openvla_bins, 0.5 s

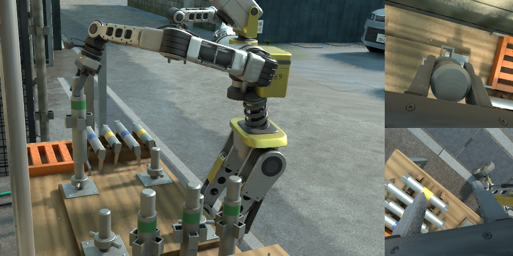R -69 -310 1938, 2 86 52, 98 9 -19, 64. L -387 -125 1393, -43 89 13, -43 -33 84, 38. Base. Camera 814, 6 -94 -34

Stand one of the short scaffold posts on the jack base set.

128 128 128 128 128 128 148 112 108 177 126 132 130 64 128 128 128
